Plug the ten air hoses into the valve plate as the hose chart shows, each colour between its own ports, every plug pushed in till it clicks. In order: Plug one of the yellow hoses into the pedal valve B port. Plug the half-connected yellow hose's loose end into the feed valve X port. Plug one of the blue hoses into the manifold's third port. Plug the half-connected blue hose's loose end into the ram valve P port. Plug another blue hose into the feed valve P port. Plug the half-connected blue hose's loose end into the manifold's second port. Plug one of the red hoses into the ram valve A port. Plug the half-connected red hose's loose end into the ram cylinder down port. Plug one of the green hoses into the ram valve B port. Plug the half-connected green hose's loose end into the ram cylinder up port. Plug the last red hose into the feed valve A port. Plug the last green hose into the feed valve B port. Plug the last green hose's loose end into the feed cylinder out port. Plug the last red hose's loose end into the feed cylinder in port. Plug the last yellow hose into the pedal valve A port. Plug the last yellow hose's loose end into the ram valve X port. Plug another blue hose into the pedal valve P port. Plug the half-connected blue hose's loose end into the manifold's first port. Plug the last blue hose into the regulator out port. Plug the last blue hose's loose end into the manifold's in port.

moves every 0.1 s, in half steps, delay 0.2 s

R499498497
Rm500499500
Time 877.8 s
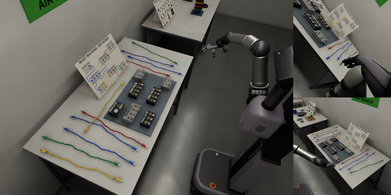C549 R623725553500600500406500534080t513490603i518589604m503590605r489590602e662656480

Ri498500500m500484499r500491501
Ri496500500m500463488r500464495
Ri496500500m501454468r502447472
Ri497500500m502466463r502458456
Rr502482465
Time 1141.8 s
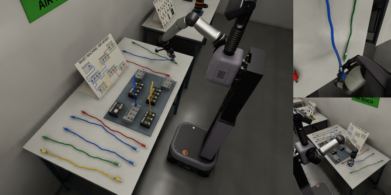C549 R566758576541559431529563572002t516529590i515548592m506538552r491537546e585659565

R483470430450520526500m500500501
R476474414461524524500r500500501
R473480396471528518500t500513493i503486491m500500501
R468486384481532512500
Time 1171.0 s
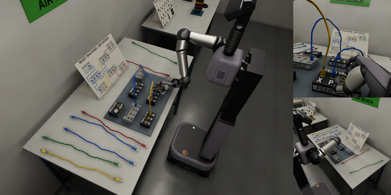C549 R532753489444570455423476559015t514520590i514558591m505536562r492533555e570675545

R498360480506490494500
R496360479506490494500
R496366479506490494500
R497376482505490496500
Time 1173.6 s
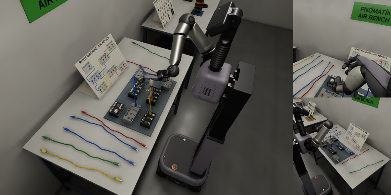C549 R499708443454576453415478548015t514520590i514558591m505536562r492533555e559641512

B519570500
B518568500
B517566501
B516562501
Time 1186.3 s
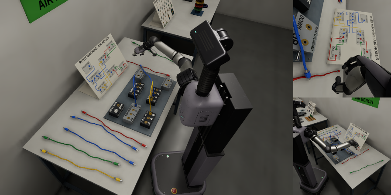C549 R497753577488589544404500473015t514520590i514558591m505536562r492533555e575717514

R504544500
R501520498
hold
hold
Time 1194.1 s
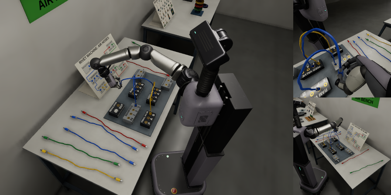C549 R472725473560563550530540413002t513528591i516549593m506537553r492536547e507674487

R533514447489440471500e472482433
R535514448489440471500e476482433
R534516450490440473500e483480434
R533518452491438476500e485478431
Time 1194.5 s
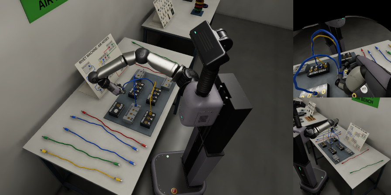C549 R477728465550556566564527428002t513528591i516549593m506537553r492536547e502672476

R533520455489438480500e488472428
R535522456489436480500e494470427
R536526458489436482500e497468422
R537530461496434484500e501470415
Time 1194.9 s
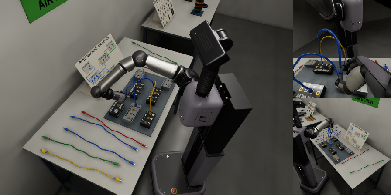C549 R481731458531555577588513455002t513528591i516549593m506537553r492536547e500667464

R537536464498436487500e503474407
R535542467502436489500e504486414
R528538475501448491500
R518524485501466494500t506525479
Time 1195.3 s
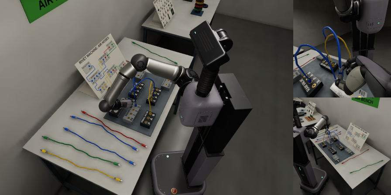C549 R487738451502555584600503495002t512529591i516549593m506537553r492536547e500663449

hold
hold
R503500499
hold
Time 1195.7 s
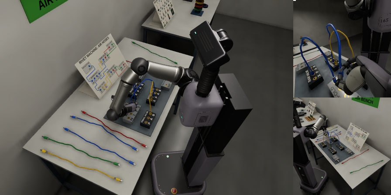C549 R488740450494555584600501506002t513528591i516549593m506537553r492536547e500663445

R504504498
R506528494500496500500
R508554493501492498500
R508568493501492498500
R506566494
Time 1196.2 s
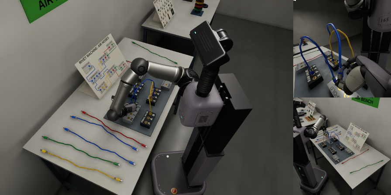C549 R488743450494555583600501507002t513528591i516549593m506537553r492536547e499666444

R504544498
hold
hold
hold
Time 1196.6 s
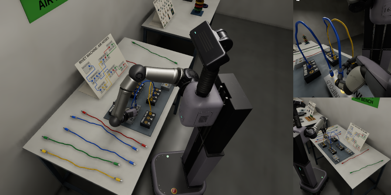C549 R489753449492554583600501510002t513528591i516549593m506537553r492536547e498672441

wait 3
R503498499
hold
hold
R507506516493498500500
R510514534488498500500
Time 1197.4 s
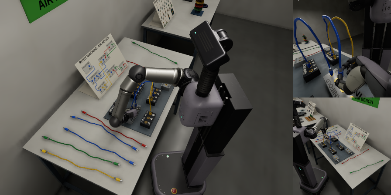C549 R489753449492555583600501510002t513528591i516549593m506537553r492536547e498672441

R512520544486500501500t506526479i506474476
R511524541486500501500
R507522527
R505520512
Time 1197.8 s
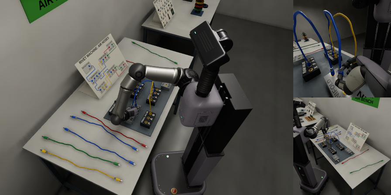C549 R490756454491559580599501510002t513528591i516549593m506537553r492536547e497671447

R503514502497500501500
R501512498
R503508499
R503506499
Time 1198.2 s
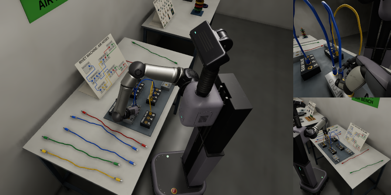C549 R491759457491562578599502510002t513528591i516549593m506537553r492536547e497672448

R501504498
R499502497
R499504497
R502504501
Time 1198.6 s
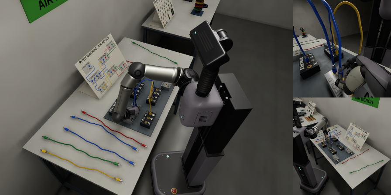C549 R491760457491563577599502510002t513528591i516549593m506537553r492536547e497673448

R502504501
R502502501
hold
hold
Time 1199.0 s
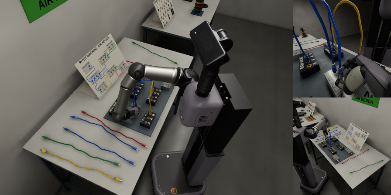C549 R491761457491563577599502510002t513528591i516549593m506537553r492536547e497674448

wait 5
R503506499498500496500
R503512499497500494500
R503514499
R500510500498500496500t507526479
R502506501
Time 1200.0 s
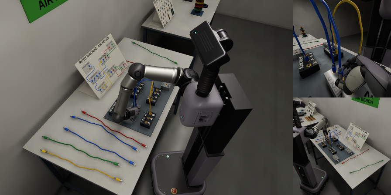C549 R491762457492564577599500510002t514528591i516549593m506537553r492536547e496675448

hold
hold
hold
hold
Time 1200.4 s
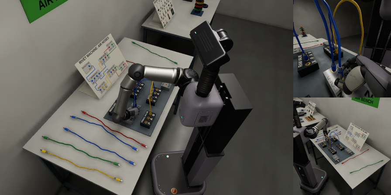C549 R491763457493564576599499510002t515528591i516549593m506537553r492536547e496675448

R500500500
R498506499500508500500
R497514498500524500500
R496518500500538500500
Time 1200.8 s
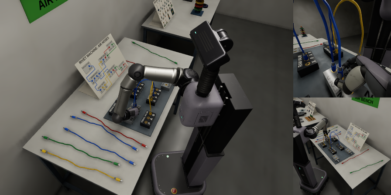C549 R491763457494564576600499508002t516528591i516549593m506537553r492536547e496676448

R495516501499546502500
R495514501499548502500
R495512501500548500500
R496510502500532500500t500526481
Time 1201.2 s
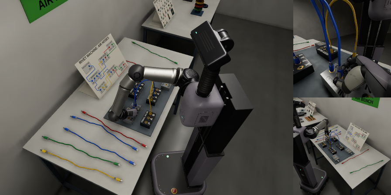C549 R491764456513564575599499483002t519528590i516548592m506537553r492536547e496680452

R498510503500504500500
R501510503500476500500
R501512503500458500500
R501512503500460500500
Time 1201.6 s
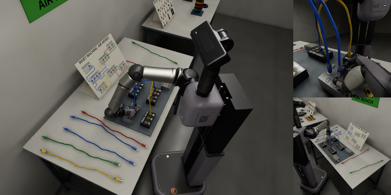C549 R491765456515564575598499481002t519528591i516548592m506537553r492536547e496681453

R499510502499474502500
hold
hold
R498510503500498500500
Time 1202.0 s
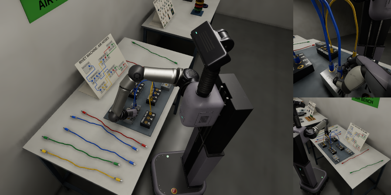C549 R491765456504564576600499495002t519528591i516548592m506537553r492536547e496679450

hold
R498510503500496500500
R496512502500484500500e499506497
R496516502500474500500
R495516501499488502500
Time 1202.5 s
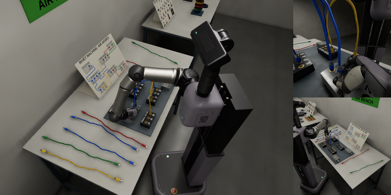C549 R491765456501564577600499500002t519528590i516549592m506537553r492536547e496679449

R492516502499514502500
R492514502499536502500
R492514502500546500500
R492514502502548501500
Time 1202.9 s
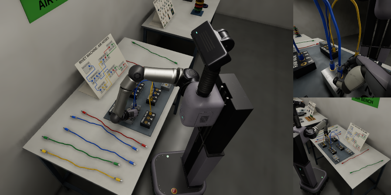C549 R491765456506565576600499493002t519528590i516549592m506537553r491536547e496680450

R495514501502544501500
R496514502503520502500
R496514502503492502500
R497514501503482502500
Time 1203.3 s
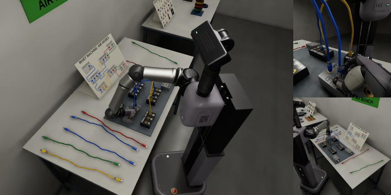C549 R491765456521566573597498474002t519528590i516548592m506537553r491536547e495682455

hold
hold
hold
R502506501t500521486i505479484
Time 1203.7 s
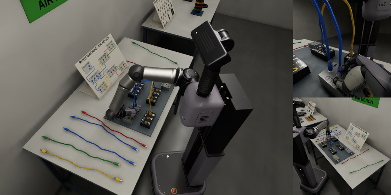C549 R491765456515566574598499482002t519528591i516549592m506537553r492535546e495681453

R503500499500498500500t499508496i501492496r500501500
R503498499t500499500i500501500r499500500
R502496497t500498500i500502500r500499500
R500494484502500501500t500497500i500504500
R498492468501500498500t500496500i500504500
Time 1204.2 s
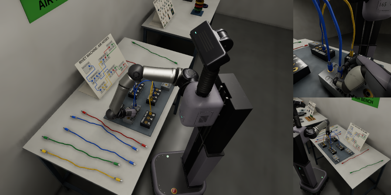C549 R491765456514566574598498482004t519527591i515549592m506537553r491536546e496680453

R496488459498500487500t498491500i499509499m500499504r500499504
R495486460496500475500t497494500m500500505
R496486467495500469500t496497500m500500505r500500506
R497488477495500469500t497501500m500500505r500500506
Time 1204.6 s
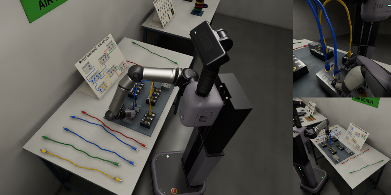C549 R490764451517566573598495482014t518520591i515556592m506537555r492534548e495682450

R499492486496500479500
Rm500500503r500500503
Ri500499500
hold
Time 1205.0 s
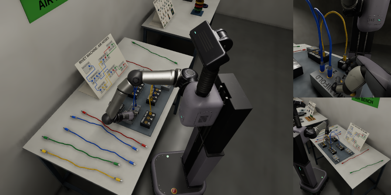C549 R490762448527564571596479483016t515520591i514560591m506537561r492534554e495687448

hold
R502500508500500512500
R503502515498502524500
R503502523496502535500
R505502524495502536500
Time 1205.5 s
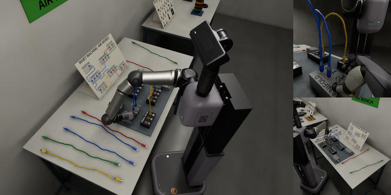C549 R490762448526565571597481483015t514520591i514559591m506537562r492534555e495685449

R504504528496500528500
R505504531498500515500
R506504529
R506502522
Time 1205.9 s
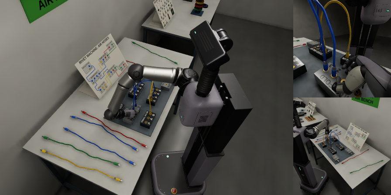C549 R490763453513571570598499482015t514520591i514559591m506537562r492534555e496678454

hold
hold
hold
hold
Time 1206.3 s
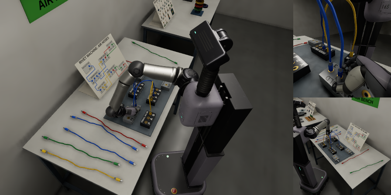C549 R491764456513571570598500482015t514520591i514559591m506537562r492534555e496677456

Rt500505500i500495501
hold
Ri500495500
Ri501494500
Rt500502500i501494500
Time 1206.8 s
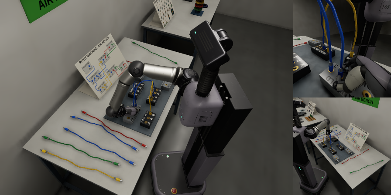C549 R491764456513571570598499482009t514524591i515554592m506537562r492534555e496677456

Ri501495500
Rt500503499i500500499
Rt500503499
Rt501504498i501493497
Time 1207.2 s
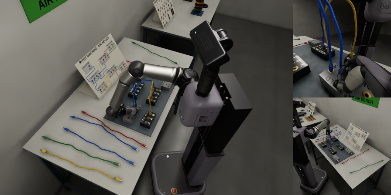C549 R491764456513571570598500482004t514527591i515550592m506537562r492534555e496677456

Rt502513492i504483490m500500498r500500498
Rt503522485i506476482m500500497
Rt503525483i506475479r500500497
Rt504526482i507474478m500500497
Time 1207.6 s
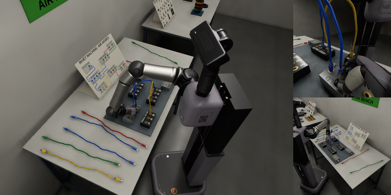C549 R491764456513571570598499482003t515527590i515549592m506537560r492534554e496677456

Rt504526481r500500498
Ri507474477m500500497r500500498
Rr500500498
hold
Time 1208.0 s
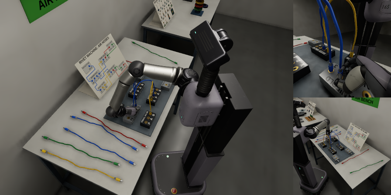C549 R491764456513571570598499482002t515528591i515549593m506537557r492534551e496677456

Rm500500498r500500498
hold
R501502498499500497500
R501504498i507474476m500501498r500501499
R501504498500500496500
hold
Rr500501499
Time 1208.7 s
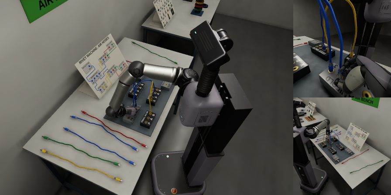C549 R491764456514570570598498482002t515529591i515549593m506538553r492535548e496678456

hold
hold
R500510500499516502500
R499518502499532502500
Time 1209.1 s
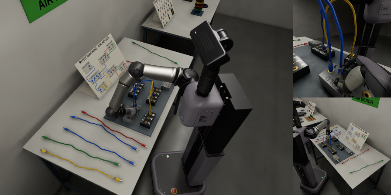C549 R491764456515570570598497482002t515529590i515549593m506538553r492536547e496678455

R497518501500544500500
R496516502500548500500
R496516502500550500500
R498516503499544502500
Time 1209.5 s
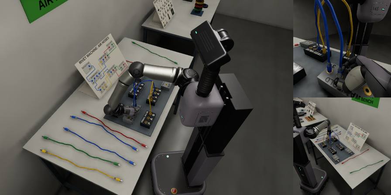C549 R491765456530570564592497460002t517529590i516550593m506538553r492536547e496681459

R501514503500518500500
R503514499500488500500
R504514500500466500500
R504514500500458500500
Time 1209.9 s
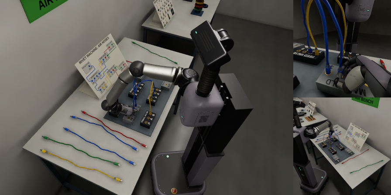C549 R491765456537570561587497451002t517529589i516550592m506538553r492536547e496682461

R504514500500468500500
hold
Ri506474478r500501499
hold
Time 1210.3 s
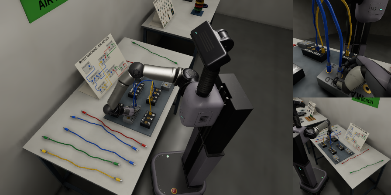C549 R491765456524570567595497468002t518529590i515549592m506538553r492536547e496681457

hold
R502506501t500514492i503484491
R502500501t499500500i500499500r500499501e499504509
R500498500t500499500i500501500e499504509
R499496497t500497500i500503500e500502504
R496494484t500496500i499504500
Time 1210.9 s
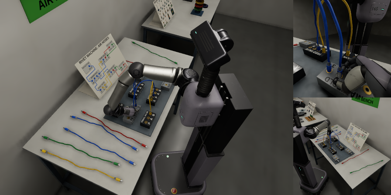C549 R491765456524570567595497468003t518528590i515549592m506538553r492536547e496681458

R493492468499502497500t499492502i499508500m500499502r500500502
R491488460496502486500t497494501i499507500m500499505r500499504
R490486462493500475500m500498506r500499504
R492486470490500469500t497499500m500499506r500499505
